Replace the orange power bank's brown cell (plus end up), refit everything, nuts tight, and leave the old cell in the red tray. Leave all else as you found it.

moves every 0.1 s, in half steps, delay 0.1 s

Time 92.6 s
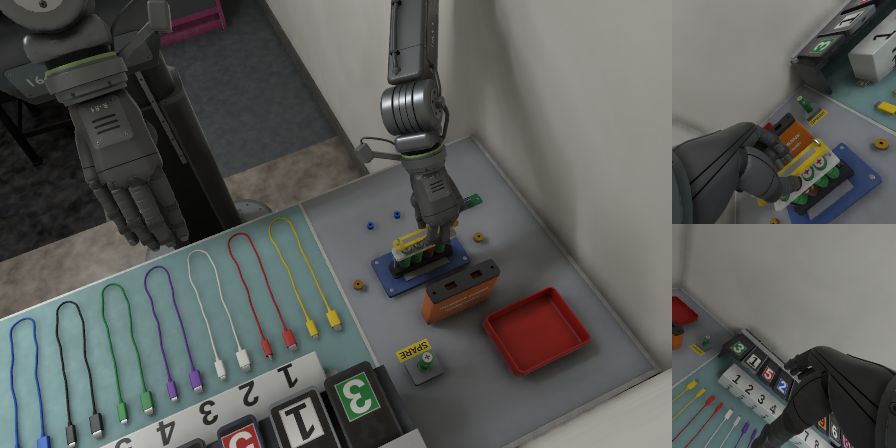C558 R450597323500600500539500408081t513490603i518589604m503590605r489590602l476588586e367532336 L525663349500600500460500592013t513473604i520448605m505447605r492466549l482467544e517596442

L497466499
hold
Li498509497r500499499l500499499
hold
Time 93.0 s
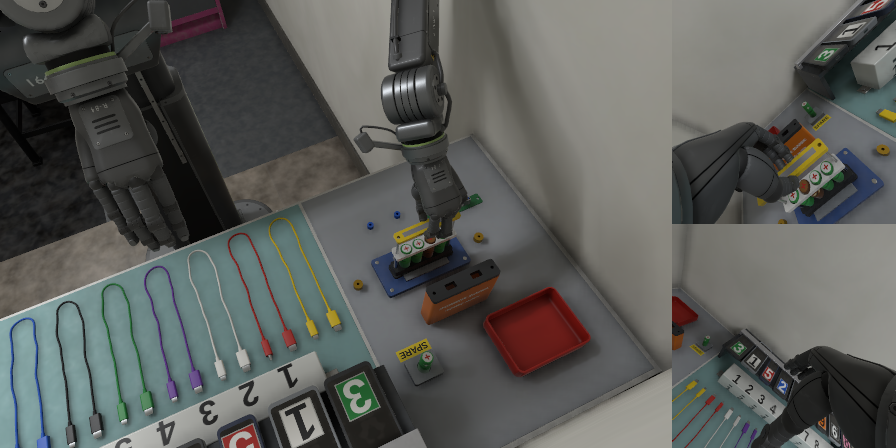C558 R450597323500600500539500408081t513490603i518589604m503590605r489590602l476588586e367532336 L525657349500600500460500592013t513473604i520448605m505447605r492466548l482466544e517594443

hold
L487494518
L475496535
L459516557
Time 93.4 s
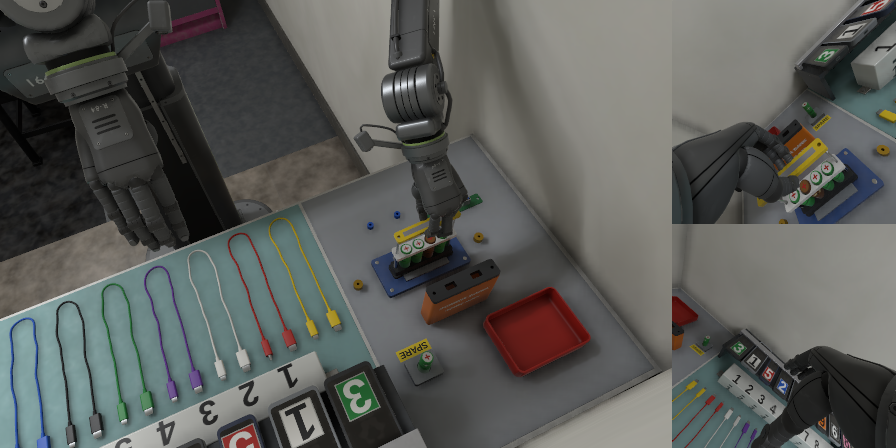C558 R450597323500600500539500408081t513490603i518589604m503590605r489590602l476588586e367532336 L525657349500600500460500592013t513473604i520447605m505448605r492465547l482465543e517594444

L449544571
L441568582
L440582585
L446596575
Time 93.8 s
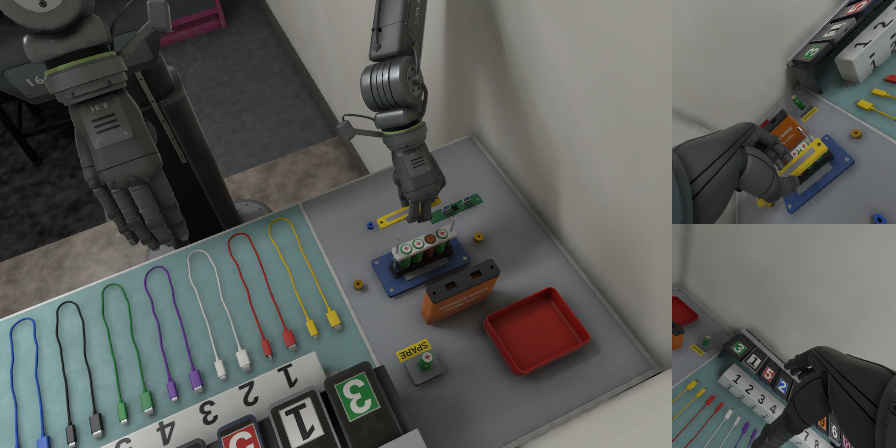C558 R450597323500600500539500408081t513490603i518589604m503590605r489590602l476588586e367532336 L518663359501600500460500592013t513473604i519447605m505448605r492465547l482465543e515591451

L457602558
L472594537
L485578519
L493556508
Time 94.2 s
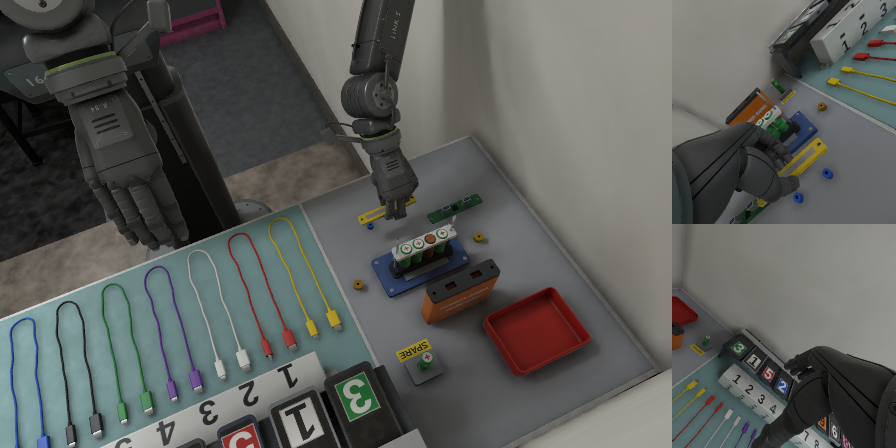C558 R450597323500600500539500408081t513490603i518589604m503590605r489590602l476588586e367532336 L511679370500600500460500592013t513473604i519447605m505448605r492465547l482465543e515592452

L495536503t501487496i499507498m500506498r500499500
L496518502t500495499i500502499m500502499r500499500
Lt500501500i500499500m500499500r500501500
Lt500501500i500499500m500499500r500501500
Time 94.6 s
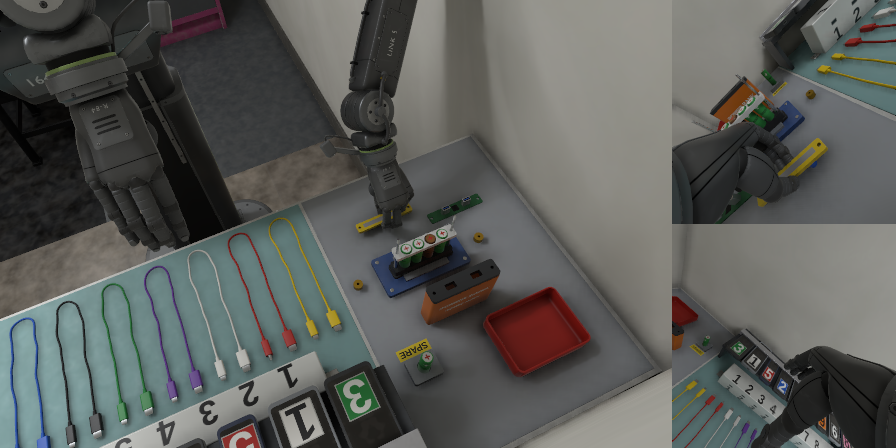C558 R450597323500600500539500408081t513490603i518589604m503590605r489590602l476588586e367532336 L510687371500600500460500592014t513473604i520447605m505447605r492464547l482465543e515596450

Lt500502500i500498500m500498500
Lt500502500i500497500m500498500
Lt500506500i500494500m500495500r500500501l500500501
Lt500506500m500495500r500502502
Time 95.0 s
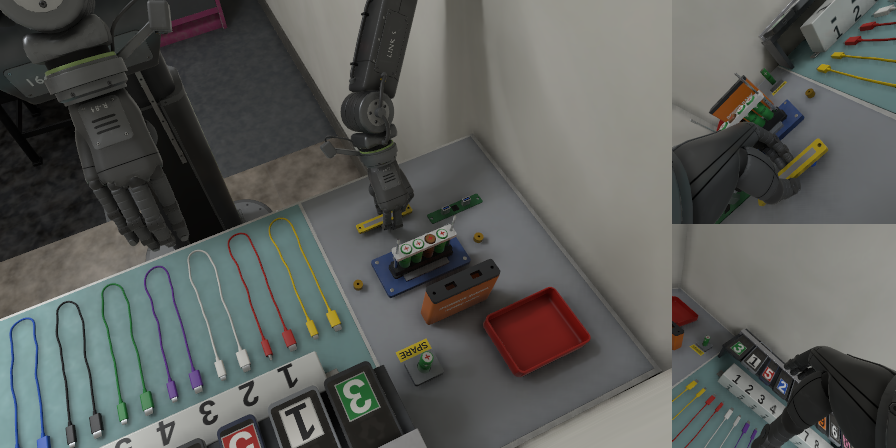C558 R450597323500600500539500408081t513490603i518589604m503590605r489590602l476588586e367532336 L511687371500600500460500592019t513476605i520444605m505445605r492465547l482465543e515596450

Lr500501505l500502504
L498496501t500501500i500499500m500499500l500501503
L498478501t500504500i500496500m500496500r500500503l501502505
L498454501r500500502
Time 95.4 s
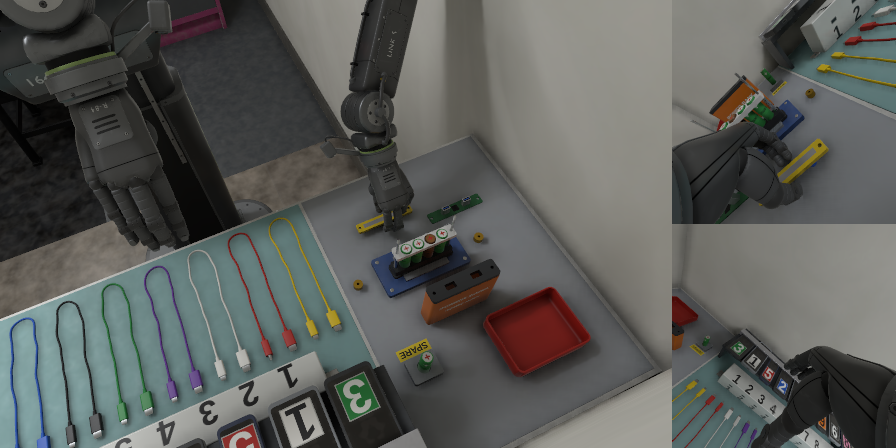C558 R450597323500600500539500408081t513490603i518589604m503590605r489590602l476588586e367532336 L511687371500600500460500592029t513481605i520440605m505440605r492466552l482466546e515596450

L503422492r500500503l501501503
L510398479r500500502
L527392457
L541402434r500500501
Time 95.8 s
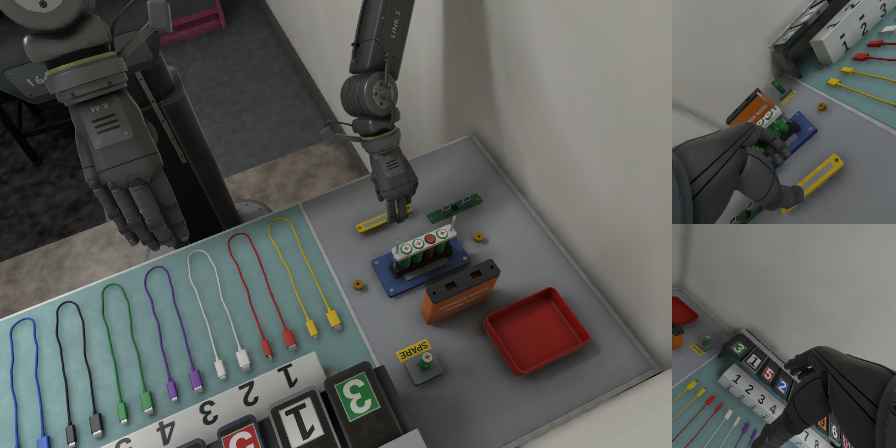C558 R450597323500600500539500408081t513490603i518589604m503590605r489590602l476588586e367532336 L512674369501600500460500592036t512485605i520436605m505437605r492466555l482468550e515591453

L557428413
L565456402
L556496416
L537530441t500497500i500502500m500502500e509536444
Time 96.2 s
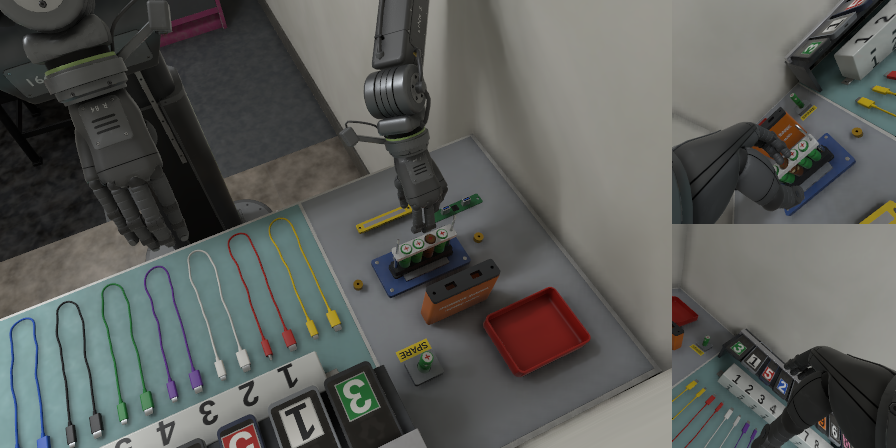C558 R450597323500600500539500408081t513490603i518589604m503590605r489590602l476588586e367532336 L522663355500600501460499592036t512485605i520436605m505437605r492466555l482468550e516593448

L519546468t500495500i500505500m500505500e506526454
L507544487t500495500e502518474
L501528497t500495500i500505500m500505500
Lt500496500i500505500m500505500
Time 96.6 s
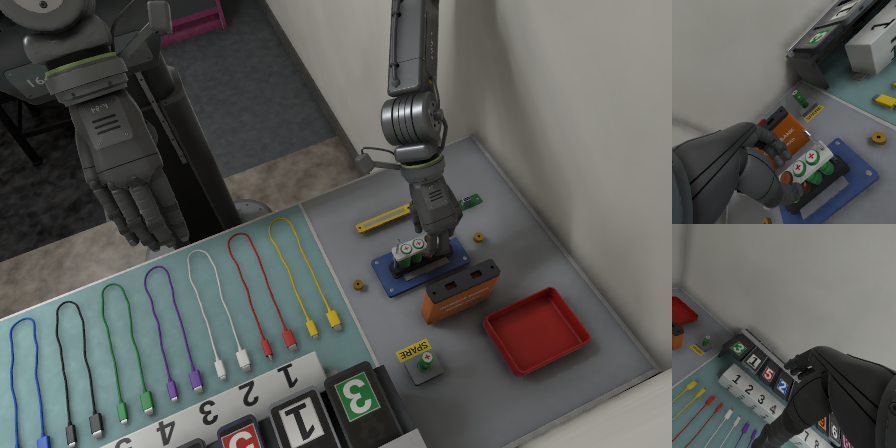C558 R450597323500600500539500408081t513490603i518589604m503590605r489590602l476588586e367532336 L525670349500600501460499592027t513480605i520441605m505441605r492466555l482468550e517598440

Lt500496500i500505500m500505500
Lt500495500i500505500m500505500
L496500502t500501500i500505500m500501500
Lt500495499i500502499m500502499
Lt501486496i499505498m500506497r500500498l500499499
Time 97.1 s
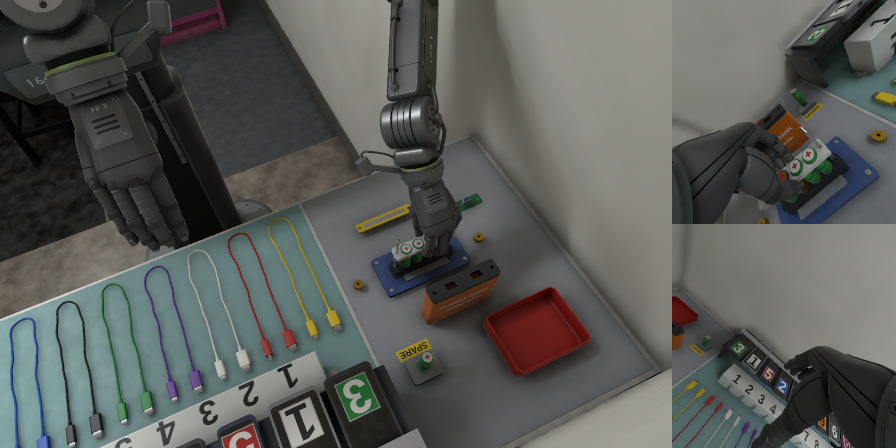C558 R450597323500600500539500408081t513490603i518589604m503590605r489590602l476588586e367532336 L525671349500600500460500592020t513478605i520446606m505445606r492466555l482468550e517598440

Lt502477492i499509497m499510496l500500498
Lt503476491i498511496m499511495r500500497
Li498512496m499512495l500500498
L498492501r500500498l501500498
L498482501i499512496r500500498
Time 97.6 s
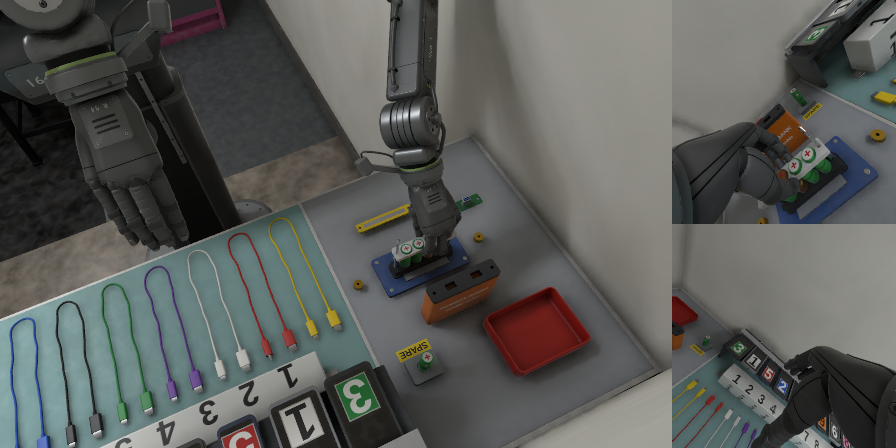C558 R450597323500600500539500408081t513490603i518589604m503590605r489590602l476588586e367532336 L525671349500600500460500592017t513475604i519446605m505446605r492466553l482467548e517598440

L498470501r500500498l501499498
L498458501
L496452502t502478492r499500498l500500498
L496448502
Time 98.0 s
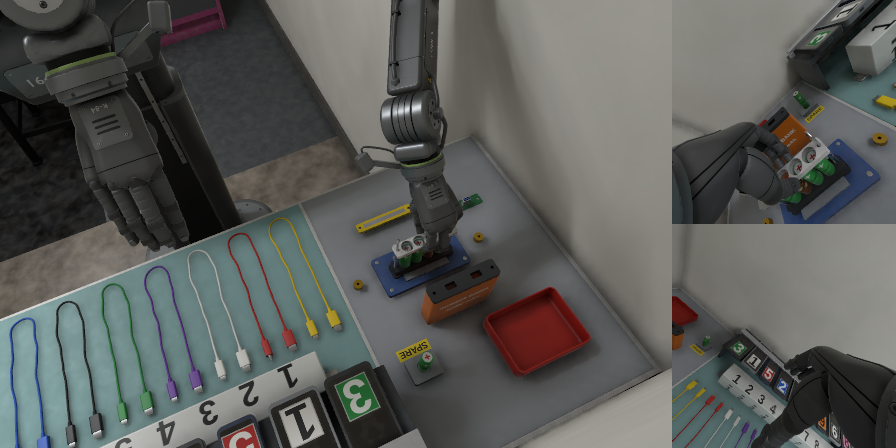C558 R450597323500600500539500408081t513490603i518589604m503590605r489590602l476588586e367532336 L525667349500600500460500592017t513476604i520446605m505446605r492466550l483466545e517597441

L496450502
L497452499r500499498l500499499
L497460499
L498474501
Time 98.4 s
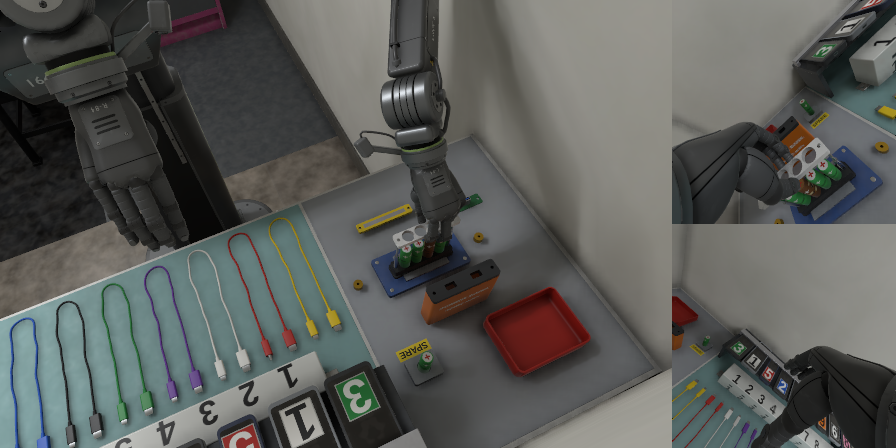C558 R450597323500600500539500408081t513490603i518589604m503590605r489590602l476588586e367532336 L525659349500600500460500592017t513476604i520446605m505446605r492467549l482467544e517595443

L496486502
hold
Lr500499499l500499499
hold
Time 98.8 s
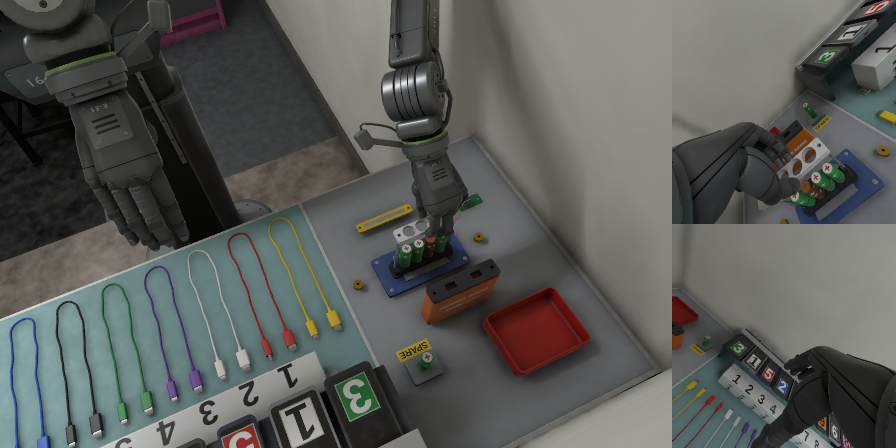C558 R450597323500600500539500408081t513490603i518589604m503590605r489590602l476588586e367532336 L525656349500600500460500592017t513476604i520446605m505446605r492466548l482466543e517594443

hold
L497492520
L497488542
L496500576
L495520601500502500500
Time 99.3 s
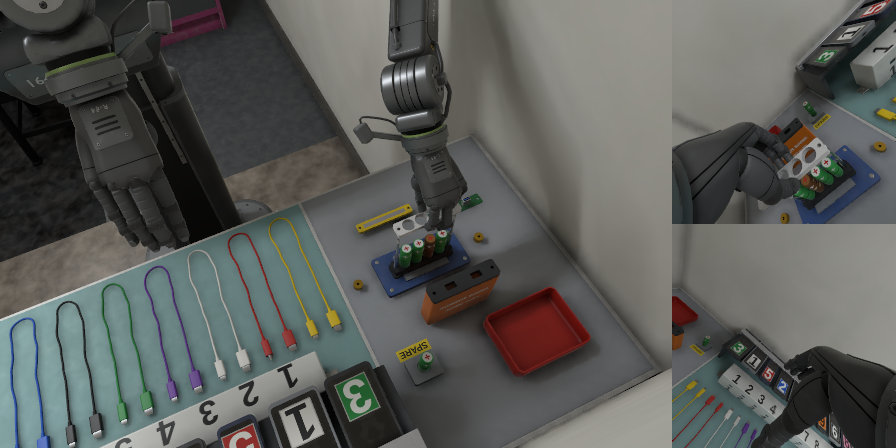C558 R450597323500600500539500408081t513490603i518589604m503590605r489590602l476588586e367532336 L525655352500600500460500592017t513476604i520446605m505446605r492465547l482465543e517592446

L495546617
L494566620
L496580619
L495586615
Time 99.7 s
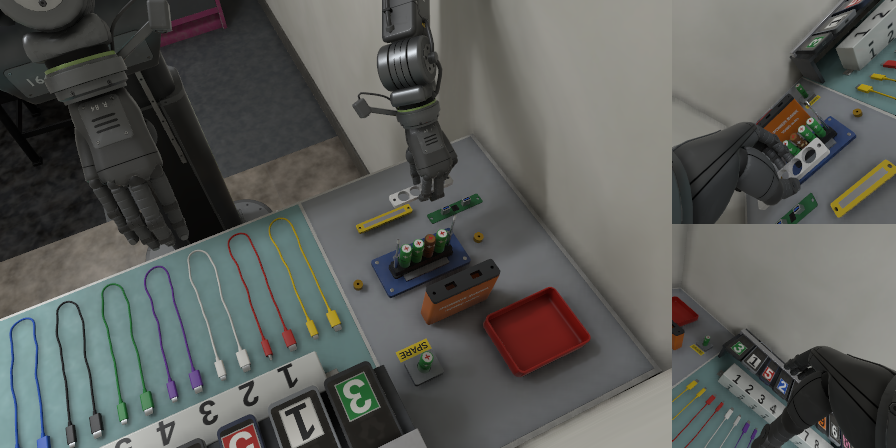C558 R450597323500600500539500408081t513490603i518589604m503590605r489590602l476588586e367532336 L525663371501600500461500592017t513476604i520446605m505446605r492465547l482465543e513585458

L494590606
L493590596
L493584566
L494574537500502500500
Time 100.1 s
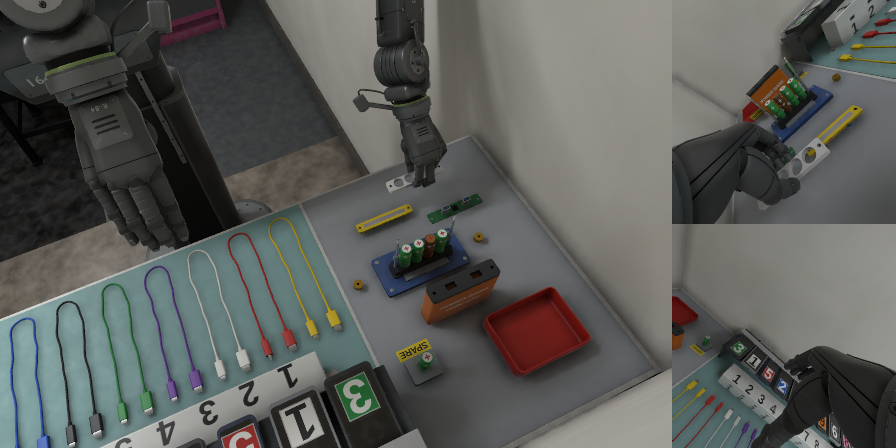C558 R450597323500600500539500408081t513490603i518589604m503590605r489590602l476588586e367532336 L525678388500600500461500592017t513476604i520446605m505446605r492465547l482465543e510583463

L496558513
L497540504t501483494i499509497m500509496r500499500
Lt500494498i500503499m500503499
Lt500501500i500499500m500499500r500501500
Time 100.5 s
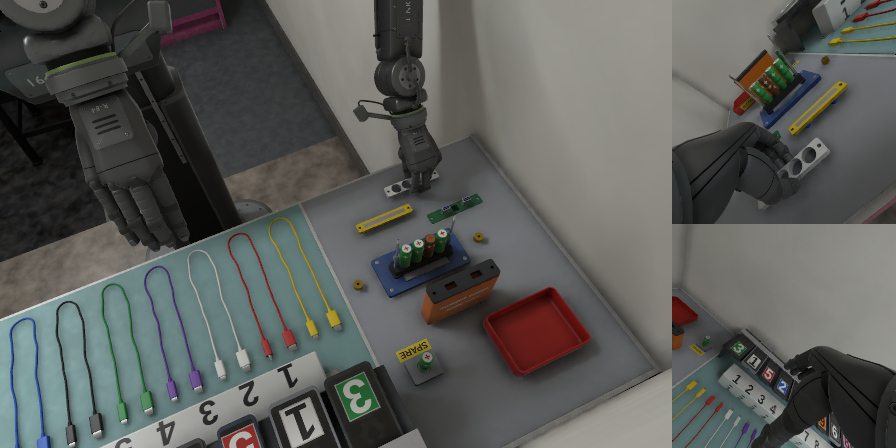C558 R450597323500600500539500408081t513490603i518589604m503590605r489590602l476588586e367532336 L525688390500600500461500592017t513476604i520446605m505446605r492465547l482465543e511587461

Lt500501500i500498500r500501500
Lt500501500i500498500m500498500
Lt500502500i500498500m500498500
Lt500506500i500495500m500494500r500500501l500501501
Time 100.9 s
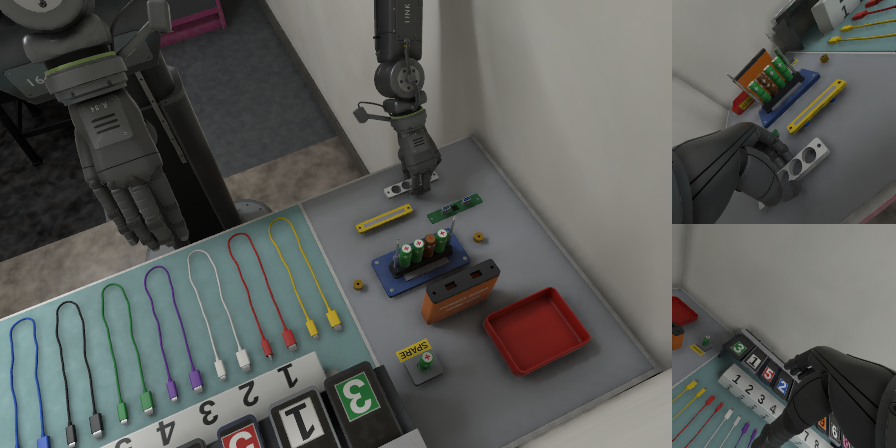C558 R450597323500600500539500408081t513490603i518589604m503590605r489590602l476588586e367532336 L525688390500600500461500592022t512478604i520444605m505444605r492465547l482465543e512588461

Lt500507500i500493500m500493500r500500503
Lr499499504l500501503
Lr500501505l500501503
Ll500501505
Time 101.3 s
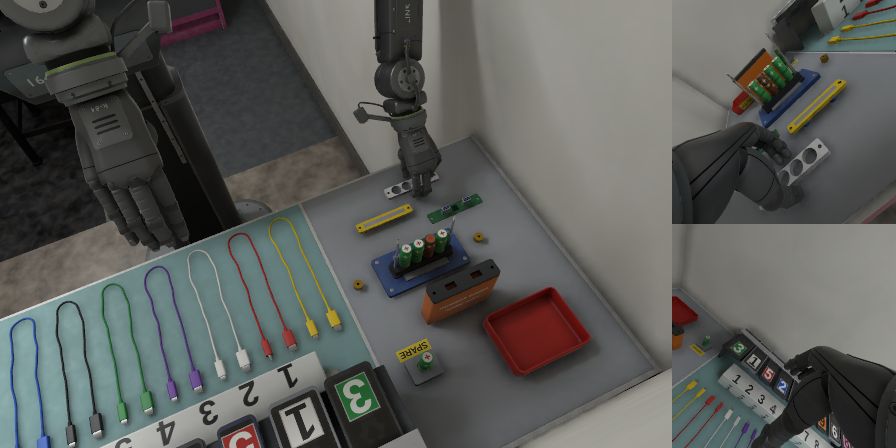C558 R450597323500600500539500408081t513490603i518589604m503590605r489590602l476588586e367532336 L525688390500600500461500592035t512485604i520437605m505437605r492465550l482466545e512588460

L496486502r500500502
L498466501r500500502l501500503
L498440487502500499500
L501414466503500496500r500500502e491472513
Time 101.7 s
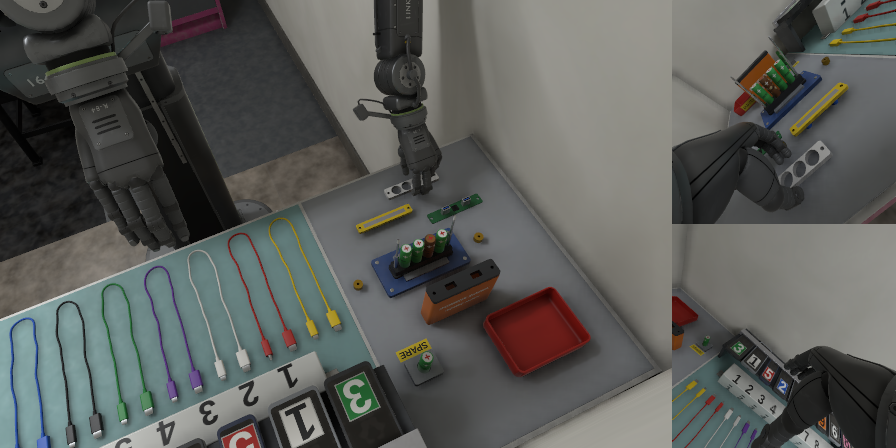C558 R450597323500600500539500408081t513490603i518589604m503590605r489590602l476588586e367532336 L525685390501600500461500592036t512485604i520436605m505437605r492466554l482467549e511587461

L501402441502500495500t500498500i500501500m501501500r500500502l500500501e496480509
L502400420504500494500t501493499i499503500m500503499r500500501
L502402407503500492500t500498500i500502500m500502500
L501406401504500491500t500496500i500502500m500502500
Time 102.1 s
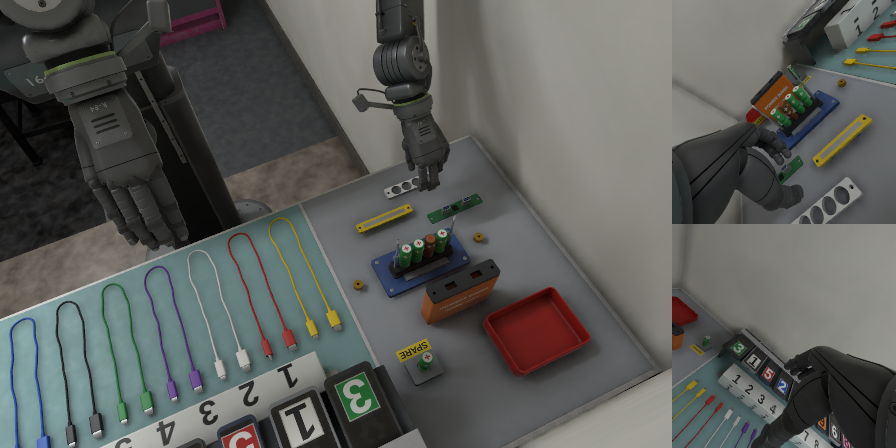C558 R450597323500600500539500408081t513490603i518589604m503590605r489590602l476588586e367532336 L526670380504600502461500592031t513482604i520438605m505438605r492466555l482467550e510583463

L502418394504500491500t501488498i500506499m500506499r500500498l500500498
L505436385503500489500t500499500i500501500m500501500r499500500l500501500
L506472385503500489500t501490498i499506499m500505499r500500499l500500499
L505514394503498489500t499506501i500498501m500498501r500500501l500500501
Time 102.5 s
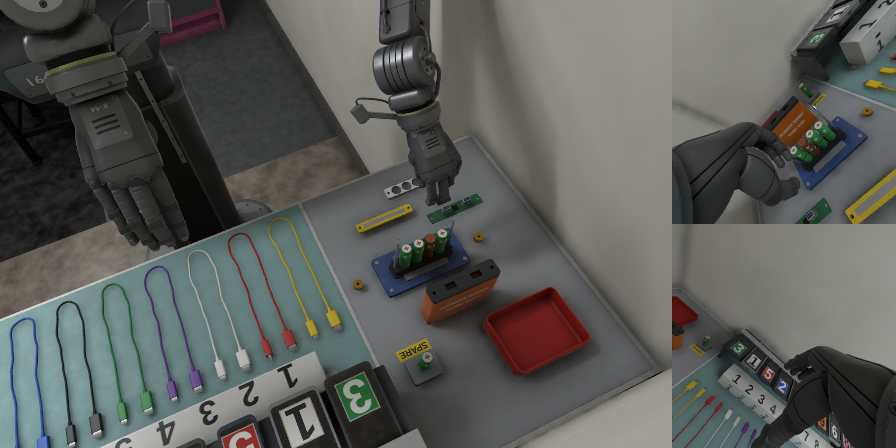C558 R450597323500600500539500408081t513490603i518589604m503590605r489590602l476588586e367532336 L527658363509600504461499592022t513476603i520442605m505442605r491466554l482467549e514587455

L504550419503498492500
L501574453
L498576483t500497501i500505500m500505500
L497562499t500496500m500505500
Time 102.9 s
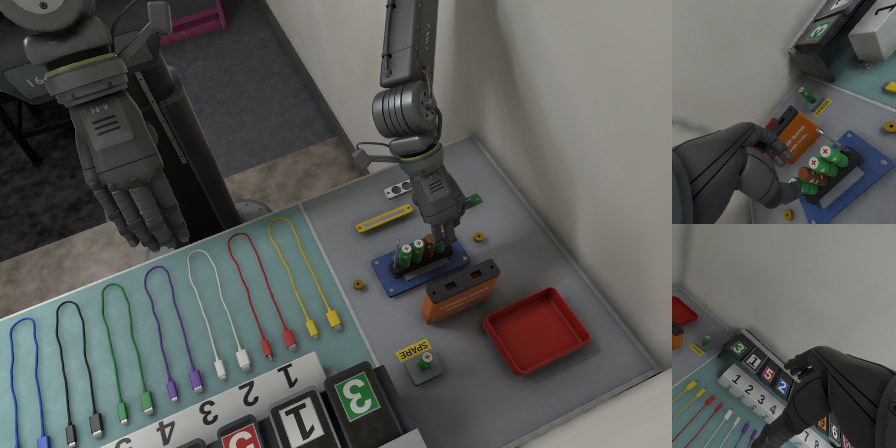C558 R450597323500600500539500408081t513490603i518589604m503590605r489590602l476588586e367532336 L528665350512599506460499592027t512480604i520440606m505440605r492466555l482467550e517596441

L496542502t500495500i500506500m500505500
Lt500495500i500506500m500505500
L496510502i500505500m500505500
Lt500501500i500506500m500505500
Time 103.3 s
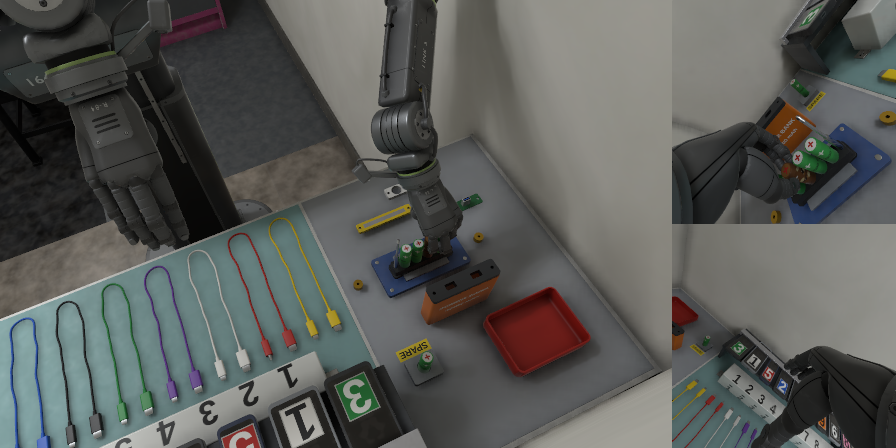C558 R450597323500600500539500408081t513490603i518589604m503590605r489590602l476588586e367532336 L528672350513599506460500592015t512475605i520448606m505447605r492466555l482467550e517599438

Li500500499m500505500
Lt501494499i499504499m500502499
Lt502482495i499507497m500505497r500500498l501500499
Lt503475491i498512496m500508495l501500498
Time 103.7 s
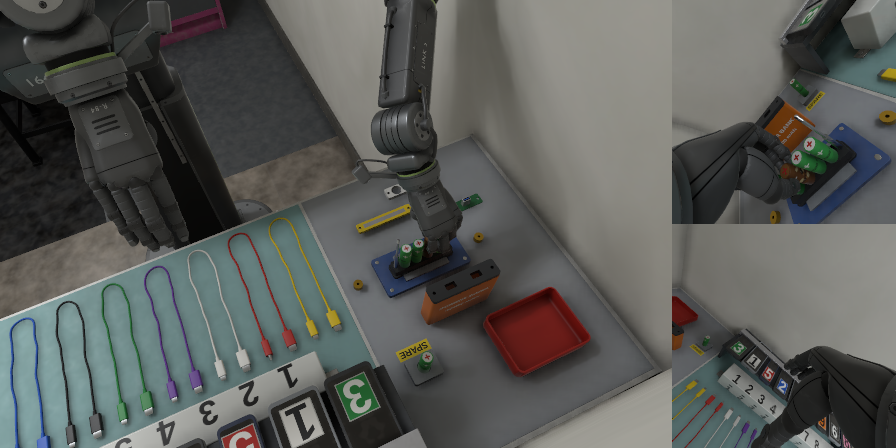C558 R450597323500600500539500408081t513490603i518589604m503590605r489590602l476588586e367532336 L528673350513599506460500592013t512475605i520449606m505451606r492466555l482467550e517599438

Lt502480493i498510496m500507496r500500497
Li498511496m499508496l501500498
Lr500500498l500500498
Lr500500498l500500498
L498492501
L497486499m500507497r500500498l500500498
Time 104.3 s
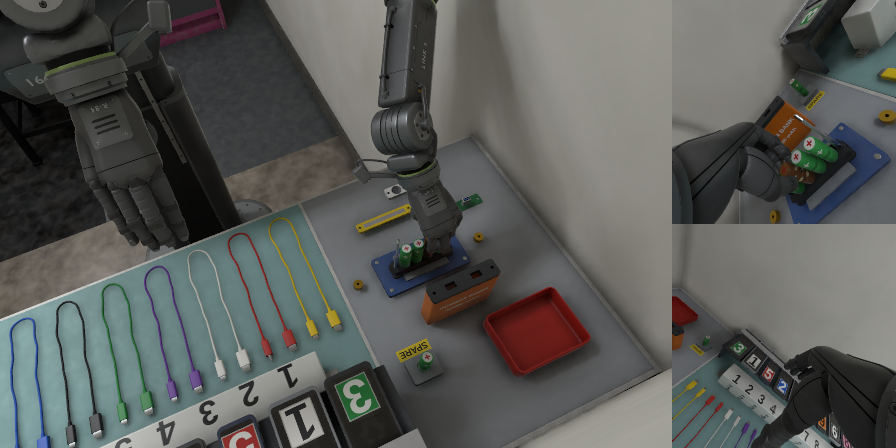C558 R450597323500600500539500408081t513490603i518589604m503590605r489590602l476588586e367532336 L528673350513599506460500592010t512473604i521449605m505451605r492466551l482467547e517599438

L497476499
L496466500t503480492i497513495r500500498l500499498
L496452502t503477491i497514495m500509496r500499498
L496438502t503475489i496515494m500510495
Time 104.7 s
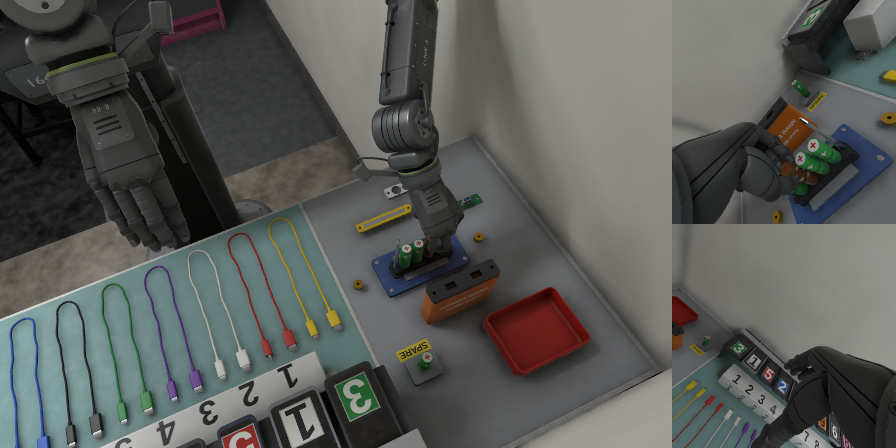C558 R450597323500600500539500408081t513490603i518589604m503590605r489590602l476588586e367532336 L528670350513599506460500592010t512473604i521449606m505451605r492466549l482467545e517599439

L496426502l500499499
L496426500t503476490r499499499
L498428501i498516494
L499428498
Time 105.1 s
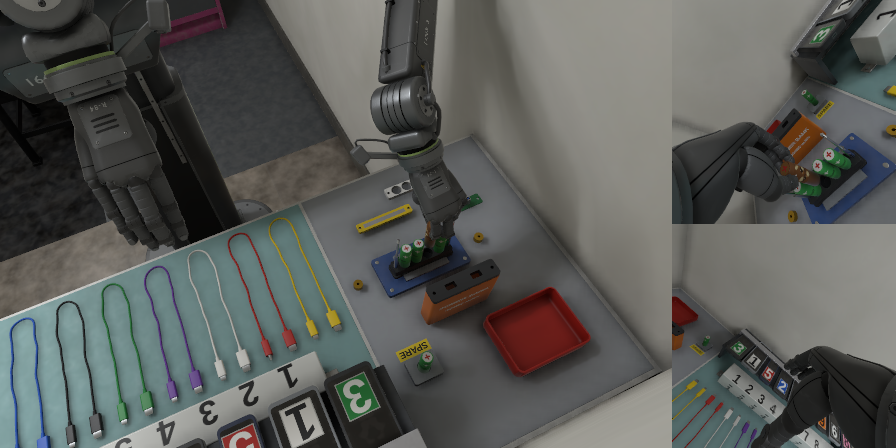C558 R450597323500600500539500408081t513490603i518589604m503590605r489590602l476588586e367532336 L528660350513599506460500592009t512472604i519448606m505452605r492465548l482465543e517595441

L506434490
L521442476
L542458454
L563476430
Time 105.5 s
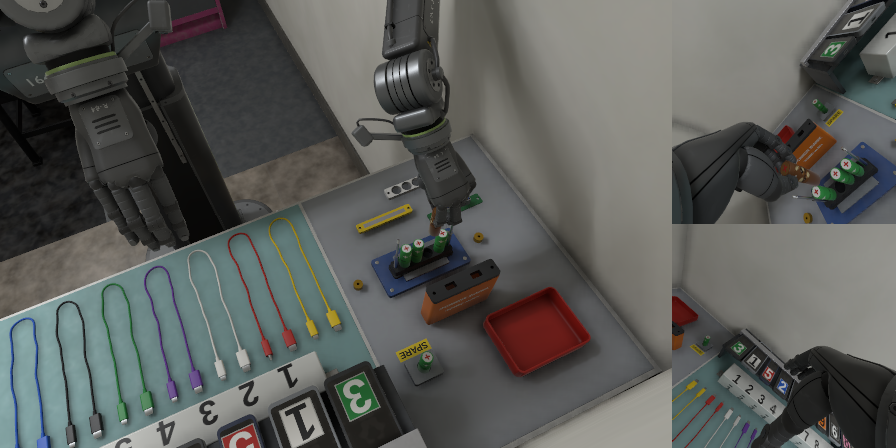C558 R450597323500600500539500408081t513490603i518589604m503590605r489590602l476588586e367532336 L529649348513599506460500592009t512472604i522450606m505452605r491465547l482465543e517593442

L579490413
L590500403
L586518405e495526384
L579544413t505476490i495516494r500499499
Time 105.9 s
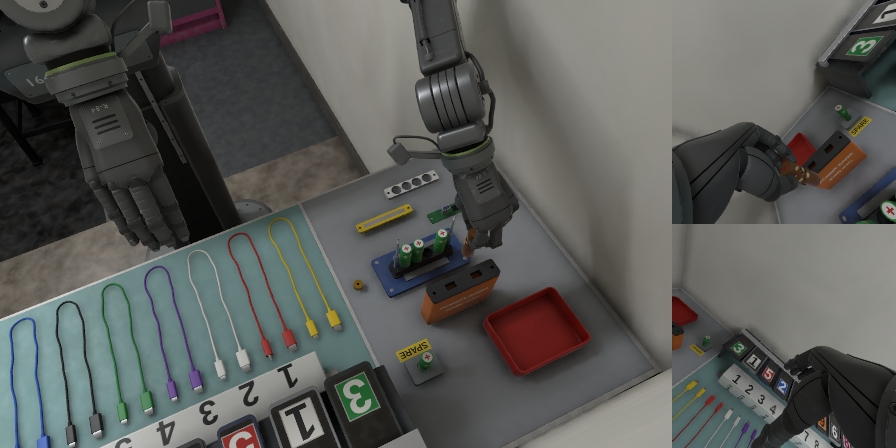C558 R450597323500600500539500408081t513490603i518589604m503590605r489590602l476588586e367532336 L542646335512599506460499592009t511472604i522450606m505452605r491465547l482465543e518597429

L567568425
L558586437
L547586451
L534572465500500496500
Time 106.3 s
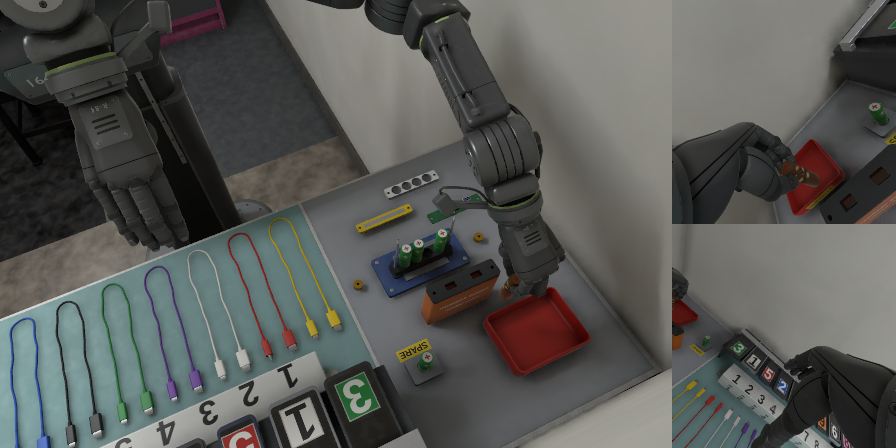C558 R450597323500600500539500408081t513490603i518589604m503590605r489590602l476588586e367532336 L554656322512599506460499592009t512472604i521449606m505452605r491464547l482465543e515602411

L520548478
L509526491
hold
Lt504483494i496514494m500505498
